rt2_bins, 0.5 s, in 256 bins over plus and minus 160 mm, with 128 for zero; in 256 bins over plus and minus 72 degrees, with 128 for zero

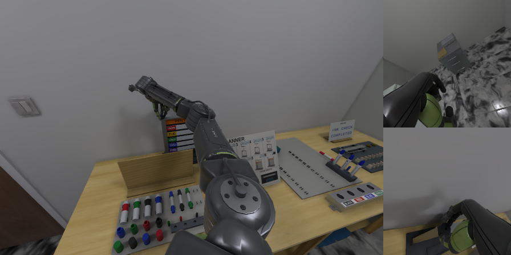R 498 -657 326, 0 -1 -100, 0 -100 1, 21, tips 12 27 124, 25 61 125, 6 65 125, -10 43 56, -22 42 51. L 521 566 351, -2 -3 -100, -66 -75 4, 19, tips 17 -23 106, 17 -71 108, 6 -44 74, -10 -40 66, -21 -39 60. Base. Head -66 31. Camera 60 -82 676, 34 -78 -52, -92 -40 0

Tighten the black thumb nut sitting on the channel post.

0 128 128 128 128 128 114 255 129 126 129 128 129 129 128 129 129 128 128 128 128 128 128 128 128 128 128 128 128 203 128 128 128 128 128 128 128 128 128 128 128 128 128 128 128 128 128 128 128 128
